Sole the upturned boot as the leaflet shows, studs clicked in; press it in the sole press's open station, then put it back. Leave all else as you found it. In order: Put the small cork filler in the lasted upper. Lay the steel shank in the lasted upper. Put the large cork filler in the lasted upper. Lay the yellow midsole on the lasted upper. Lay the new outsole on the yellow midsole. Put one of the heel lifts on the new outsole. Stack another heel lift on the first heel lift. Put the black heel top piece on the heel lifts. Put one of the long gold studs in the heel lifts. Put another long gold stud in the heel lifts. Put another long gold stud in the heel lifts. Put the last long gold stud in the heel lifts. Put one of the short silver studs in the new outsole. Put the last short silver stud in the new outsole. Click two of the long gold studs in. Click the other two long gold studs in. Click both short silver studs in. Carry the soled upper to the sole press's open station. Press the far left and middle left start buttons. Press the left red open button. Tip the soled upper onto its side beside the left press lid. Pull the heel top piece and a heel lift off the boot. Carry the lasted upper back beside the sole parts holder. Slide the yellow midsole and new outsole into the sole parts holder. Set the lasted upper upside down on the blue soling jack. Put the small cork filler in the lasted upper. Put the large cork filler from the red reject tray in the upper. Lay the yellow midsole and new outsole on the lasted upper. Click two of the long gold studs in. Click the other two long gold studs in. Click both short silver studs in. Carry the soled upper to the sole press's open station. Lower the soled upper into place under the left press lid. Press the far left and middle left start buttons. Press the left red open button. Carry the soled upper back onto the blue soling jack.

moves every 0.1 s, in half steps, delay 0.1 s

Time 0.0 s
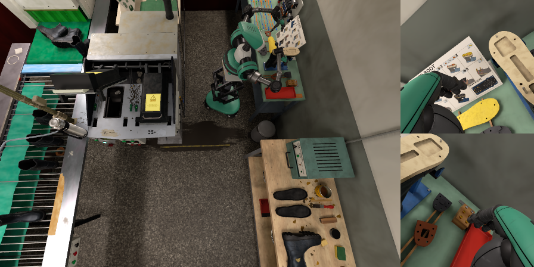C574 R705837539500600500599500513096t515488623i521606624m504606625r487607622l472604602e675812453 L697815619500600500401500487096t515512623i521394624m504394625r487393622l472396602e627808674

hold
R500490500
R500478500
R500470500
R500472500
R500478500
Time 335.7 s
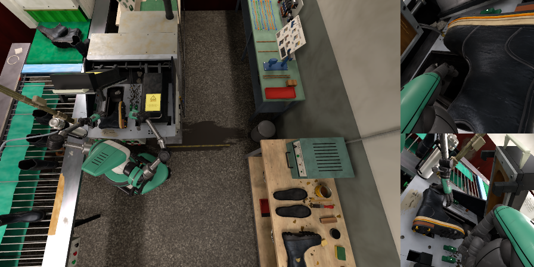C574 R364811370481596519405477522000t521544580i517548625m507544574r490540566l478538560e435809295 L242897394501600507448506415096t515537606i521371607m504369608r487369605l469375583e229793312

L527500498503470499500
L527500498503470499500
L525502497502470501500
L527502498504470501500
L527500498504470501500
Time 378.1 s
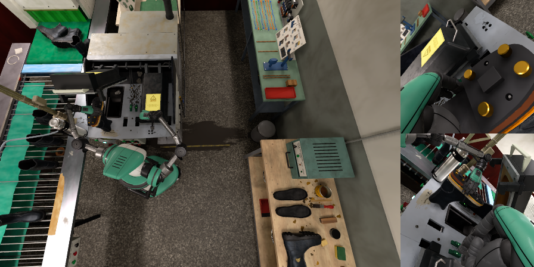C574 R385811368479596516403477509000t521544580i517548625m507544574r490540566l478538560e465809303 L248857396500599515400501496096t515512623i521398625m504393626r487394622l473398603e247832317

Lt500489502i500498500m500505500r500504500l500505503
hold
Li500498499r500504500l500505502
L500498500t500495500m500504500r500504500l500505502
Lt500501500m500504500r500504500l500505502
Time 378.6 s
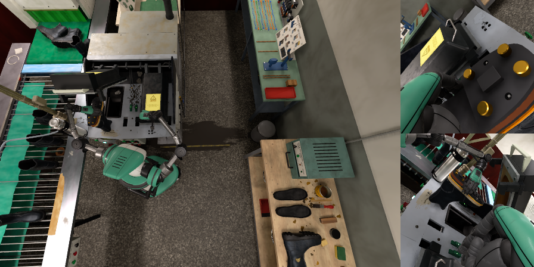C574 R385811368479596516403477509000t521544580i517548625m507544574r490540566l478538560e465809303 L247857396500599514400501496090t515502625i521397625m504398626r487398622l473405607e247832318

Lm500505500r500499500l499506502
Lm500505500l499505501
Lm500505500l499503500
Lt500481501i499512503r500501500l499490497
Lt501460498i499524504m500509500r500504501
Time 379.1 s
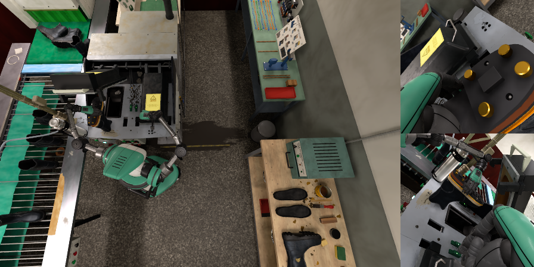C574 R385811368479596516403477509000t521544580i518548625m507544574r490540566l478538560e465809303 L248857396500599514400501497089t515504624i521396625m504403625r487398622l473417611e247832318

Lt503443490i499533502m500516499r500507501
Lm500518499r500507501
Lt503446488i500529500m500520498l500499500
hold
hold
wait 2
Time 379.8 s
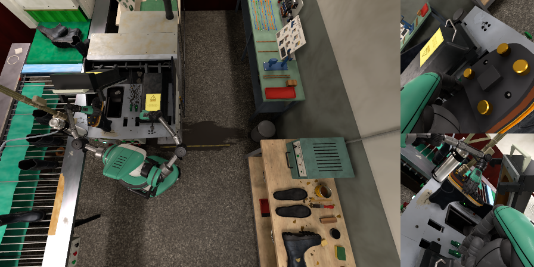C574 R385811368479596516403477509000t521544580i517548625m507544574r490540566l478538560e465809303 L247857396500599514400500497080t516498625i521404626m504403625r487400622l472406607e247832318

hold
L502498501
L504498500
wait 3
L500488500
L503478497
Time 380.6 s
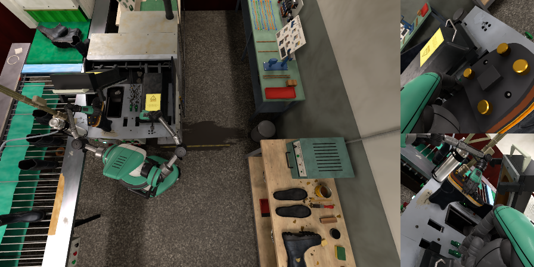C574 R385811368479596516403477509000t521544580i518548625m507544574r490540566l478538560e465809303 L248857396500599514400500496080t516498625i521404626m504403625r487400622l472406607e247832318

L514470491
L527464481
L542464469
L550458462
L553460463
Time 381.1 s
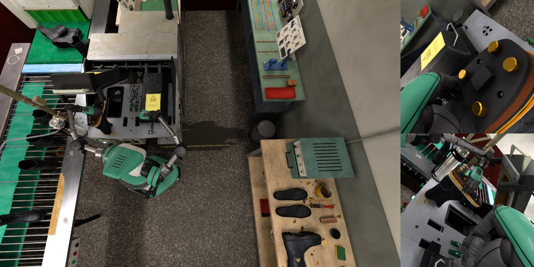C574 R385811369479596516403477509000t521544580i517548625m507544574r490540566l478538560e465809303 L254853392500599513400500496080t517498625i521404626m504403625r487401622l472406607e246831314

L551466464503500499500t502445488m500516499
L550474466
L542476469
L527480481
hold
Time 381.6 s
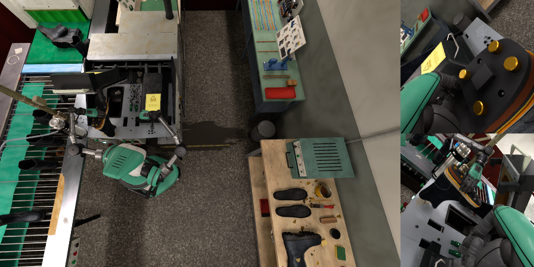C574 R385811369479596516403477509000t521544580i517548625m507544574r490540566l478538560e465809303 L265848385500599514400500497080t518498625i521403626m505403625r487401622l472406607e244828305

L501488496
hold
hold
hold
L503486493
L503484493t500446488i499529500
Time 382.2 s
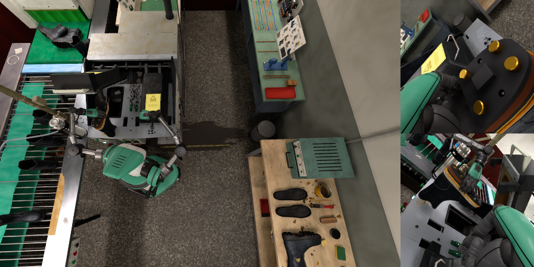C574 R385811369479596516403477509000t521544580i518548625m507544574r490540566l478538560e465809303 L266848385500599514400501496080t519498625i521403626m505403625r487401622l472406607e244828304

L502486494502500501500
hold
L504488495
hold
hold
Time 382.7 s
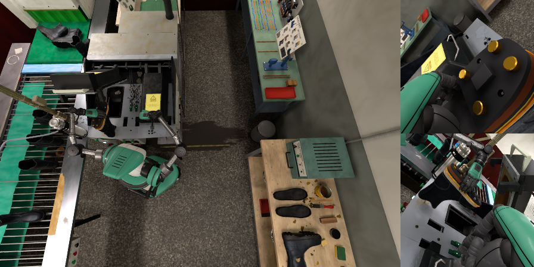C574 R385811369479596516403477509000t521544580i518548625m507544574r490540566l478538560e465809303 L266848384500599514400501497080t518498625i521404626m504403625r487401622l472406607e244828304

hold
L501488496t499446488r501506500
hold
hold
hold
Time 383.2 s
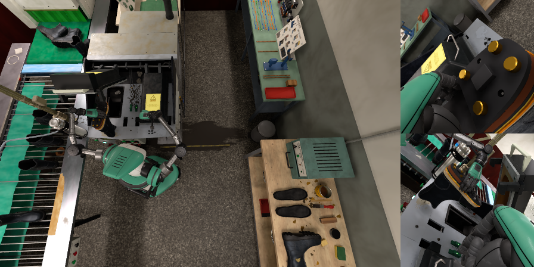C574 R385811369479596516403477509000t521544580i518548625m507544574r490540566l478538560e465809303 L266848384500599514400501496080t518498625i521404626m504403625r488401622l472406607e244828304

hold
L516484491500492500500
L529482488502482501500
L538480485502476501500
L539480483503474499500
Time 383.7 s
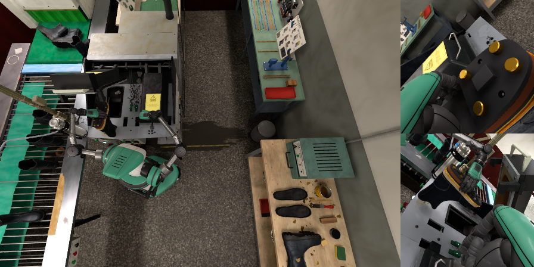C574 R385811369479596516403477509000t521544580i518548625m507544574r490540566l478538560e465809303 L268848384499599514400500491080t517498625i521404626m504403625r488401622l472406607e244828301

L541480484503474499500t499446488i500529501r500507501
L541482484501474498500
L543482485500474500500
L543482485502472501500
L541480484503472499500
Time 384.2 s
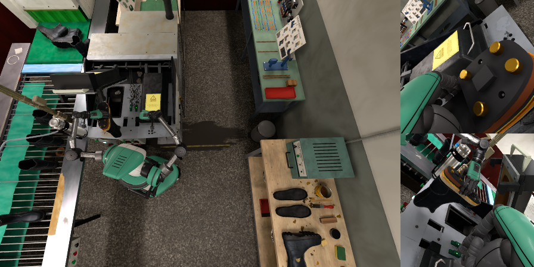C574 R385811369479596516403477509000t521544580i518548625m507544574r490540566l478538560e465809303 L278846381496599513405500468080t517498625i521403626m504403625r488400622l472406607e244826293

L541480484503474499500
L541480484503474499500
L541482484502474501500
L536482486500476500500
L530484488500482500500
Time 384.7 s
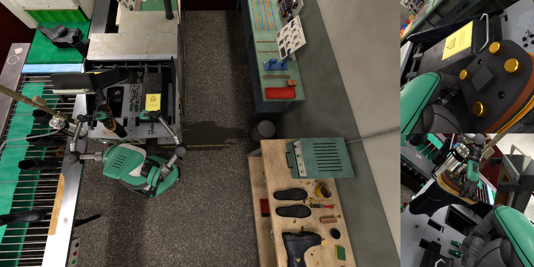C574 R385811369479596516403477509000t521544580i517548625m507544574r490540566l478538560e465809303 L288845377493599513416501446080t516498625i521403626m505403625r488400622l472406607e245823287

L518484492503490499500t501446488m500517499
L507486494503496499500
hold
hold
hold
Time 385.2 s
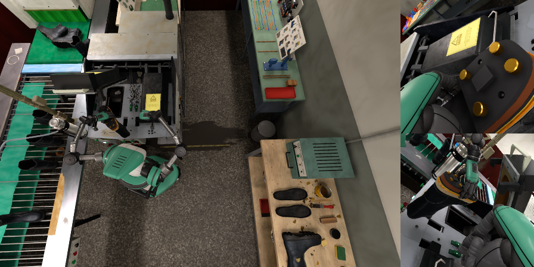C574 R385811369479596516403477509000t521544580i517548625m507544574r490540566l478538560e465809303 L292844376492599512421501439080t517498625i521403626m505403625r488400622l472406607e245821285

hold
hold
hold
hold
hold
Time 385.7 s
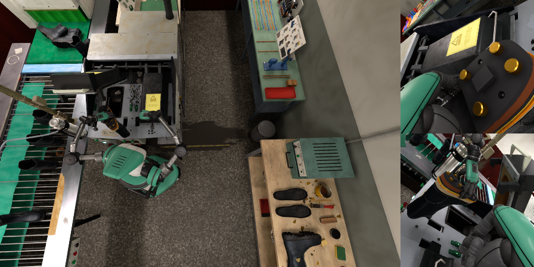C574 R385811369479596516403477509000t521544580i517548625m507544574r490540566l478538560e465809303 L292844376492599512421501439080t517498625i521403626m505403625r488400622l472406607e245821285

Lt502446488r499507501
hold
hold
hold
hold
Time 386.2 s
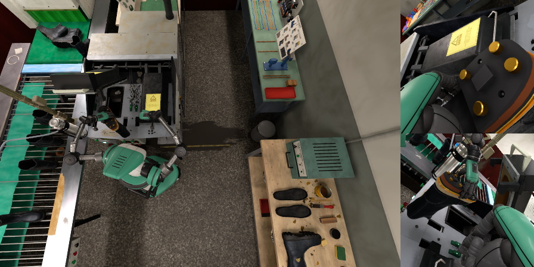C574 R385811369479596516403477509000t521544580i517548625m507544574r490540566l478538560e465809303 L292844376492599512421501439080t518498625i521403626m505403625r487401622l472406607e245821285

hold
hold
hold
hold
hold
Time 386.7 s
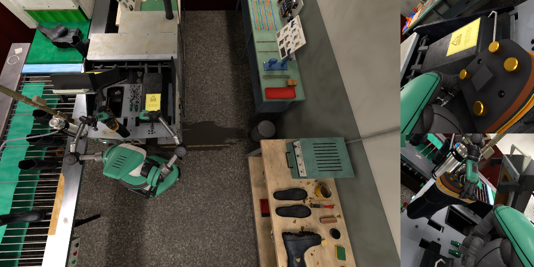C574 R385811369479596516403477509000t521544580i517548625m507544574r490540566l478538560e465809303 L292844376492599512421501439080t518498625i521403626m505403625r487401622l472406607e245821285

hold
hold
hold
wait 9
R527502476501500503500 L527476487502490501500
R552504456503500503500 L551464475502478501500
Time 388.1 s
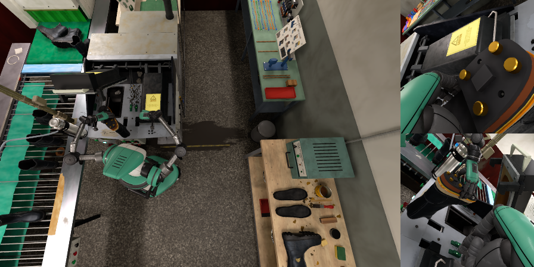C574 R385811368479596516403477509000t521544580i517548625m507544574r490540566l478538560e465809303 L292844376492599512421501438080t517498625i521403626m505403625r487401622l472406607e245821285

R579506437504502506500e570530433 L572452464500472500500
R591510428506502507500e570532422 L580448461500468500500
R594510426506500507500e567538413 L580448461501468498500
R593514427504500506500e558544413 L578454462501468498500
R592510427504500506500e548538405 L571454468503466499500
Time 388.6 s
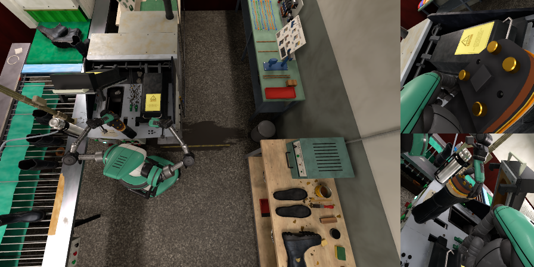C574 R406814353474594521405471509000t521544580i518548625m507544574r490540566l478538560e481817287 L310835368489599508440500420080t518498625i521403626m505403625r487401622l472406607e248814285

R592512425504500506500 L565456468503466499500
R593512423504500506500 L557462469501468498500
R595512424504500506500 L552466473501468498500e532444506
R594512426504500506500 L545472479501468498500e529452514
R593512427503500508500 L537476482501468498500e528458516
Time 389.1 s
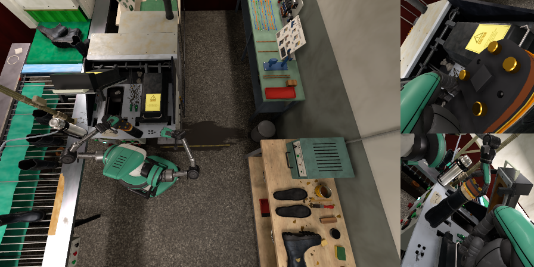C574 R429817335468591526407465508000t521544580i518548625m507544574r490540566l478538560e491827262 L325829361487599505466500406080t518498625i521403626m505403625r487401622l472406607e254799287

R592510427503500508500 L533480483501468498500e531456514
R592510427504500506500 L533482483500466500500e533454515
R592510427504500506500 L533480483500466500500e537454515
R590512430504500506500 L533482483500468500500e540458514
R577508440502500505500 L529484486502472501500e533466515
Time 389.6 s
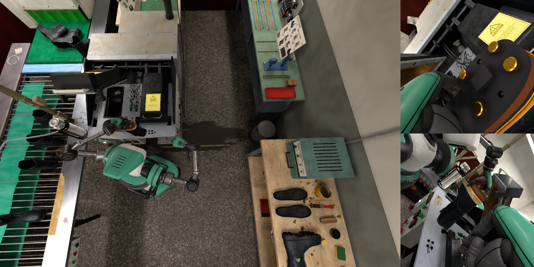C574 R452820317463588530409459507000t521544580i518548625m507544574r490540566l478538560e490833238 L333827358486599501495500400080t518498625i521403626m504403625r487401622l472406607e262788291

R559506455503500503500 L522486487500478500500e526474517
R532502474 L512486492500488500500e515486512
Lt500446488r501506501e505494504
hold
hold
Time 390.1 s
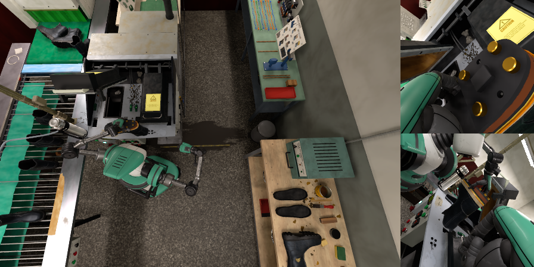C574 R463821310461587531410457507000t521544580i518548625m507544574r490540566l478538560e488835229 L337826356486599499509500400080t518498625i521403626m505403625r488401622l472406607e268783295

R501500498
hold
R502500494
R505500493 L501490498
hold
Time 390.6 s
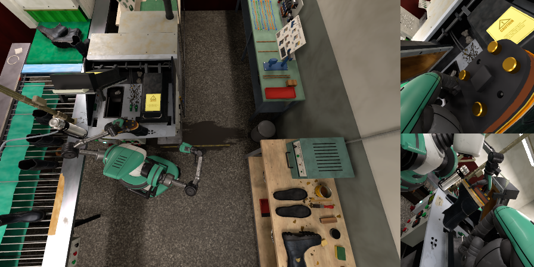C574 R463821310461587531410457507000t521544580i518548625m507544574r490540566l478538560e488835229 L337826356486599499508500400080t518498625i521403626m505403625r488401622l472406607e268783295

R501500496 L499490497
hold
hold
B500499500
B501497499
B503492497
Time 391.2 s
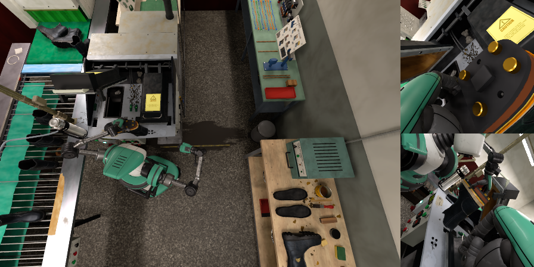C574 R463822310461587531410457507000t521544580i517548625m507544574r490540566l478538560e488835229 L336826356486599499508500400080t518498625i521403626m505403625r488401622l472406607e268783295

B506486495
B510479492
B513473490
B515467488
B517461486
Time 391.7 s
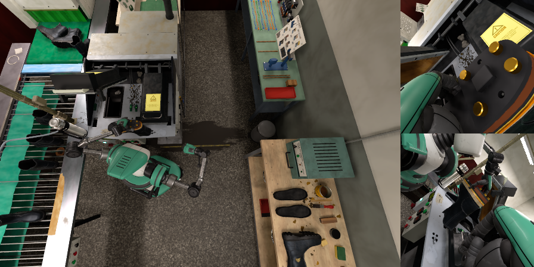C574 R473821308462587532410458509000t521544580i517548625m507544574r490540566l478538560e496835226 L347826357486599499506500400080t518498625i521403626m505403625r488401622l472406607e277783297

L503488497 B520456484
B522451482
B524447480
L505490498 B526442478
B528439477
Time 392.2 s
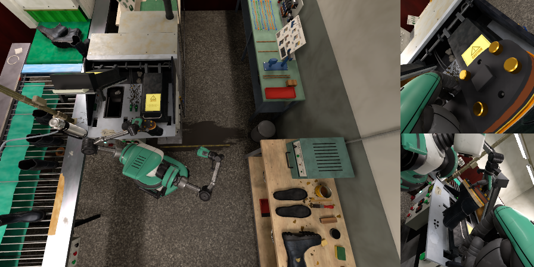C574 R501821302464587534411458514000t521544580i518548625m507544574r490540566l478538560e519835219 L378826358486599500500500400080t518498625i521403626m505403625r488401622l472406607e305783303

B529435476
B529433476
Lt499446488r500506500 B530431475
B531431474
B531430474
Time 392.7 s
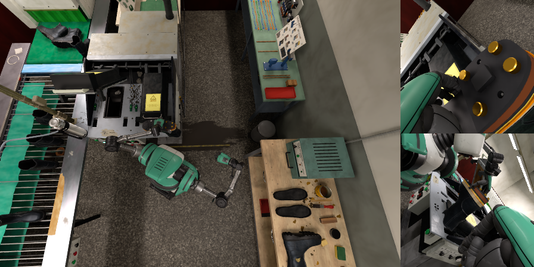C574 R541822291467587537412457522000t521544580i517548625m507544574r490540566l478538560e552835206 L424826357486599501492500400080t518498625i521403626m505403625r488401622l472406607e346783308

B531430474
B531430475
Lr499507501 B531431475
B529433476
B528436476
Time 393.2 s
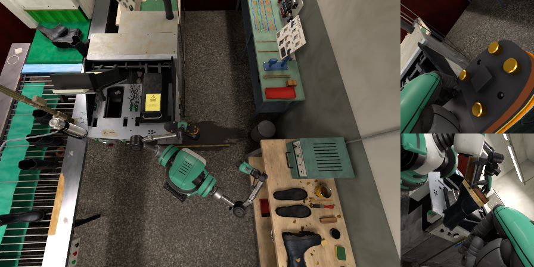C574 R583822275470587540415457530000t521544580i518548625m507544574r490540566l478538560e586835190 L472826352486599503482500402080t517498625i521403626m505403625r488400622l472406607e390783310

B527440477
B526444479
B523448481
B521452483
B519457484
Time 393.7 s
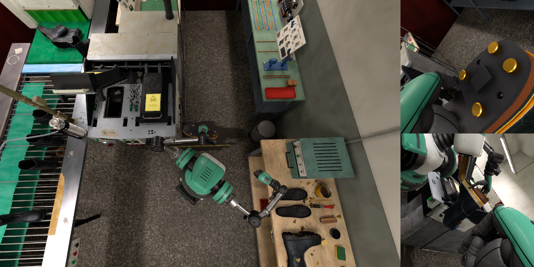C574 R617822258474587542417457536000t521544580i518548625m507544574r490540566l478538560e613835173 L513826343486599504475500403080t517498625i521403626m505403625r487400622l472406607e427783308

B517463486
B515469488
B512475491
B509481493
B505488495
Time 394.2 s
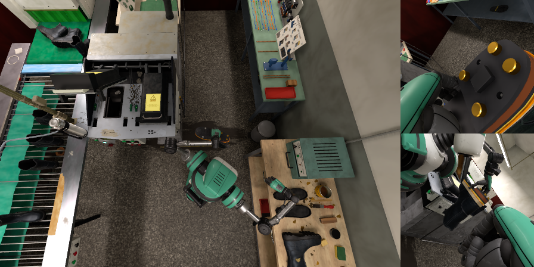C574 R637822246476587543419457540000t521544580i518548625m507544574r490540566l478538560e629835162 L537826337486599504470500405080t517498625i521403626m505403625r487400622l472406607e450783306

B503494497
B501498496
Lt501446488 B501498489
B502497479
B503496468
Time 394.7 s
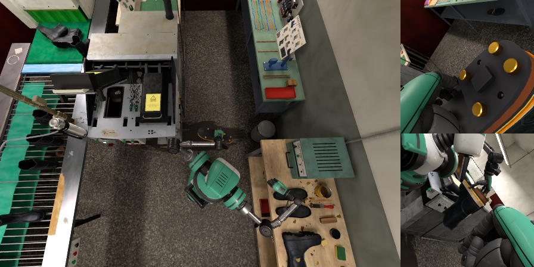C574 R640821243477587544420457542000t521544580i518548625m507544574r490540566l478538560e631835159 L542826335487599505468500405080t517498625i521403626m504403625r487401622l472406607e455783306

B504494459
B504493450
B505492442
B505491435
B506490429
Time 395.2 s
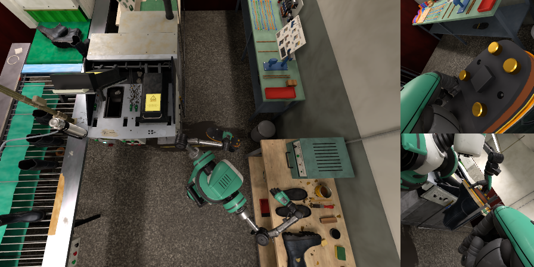C574 R643822224484587547427457554000t521544580i518548625m507544574r490540566l478538560e621835143 L561826331488599507454500411080t517498625i521403626m504403625r487401622l472406607e470783316

B506489423
B507489419
B507488416
B507488415
B506488414
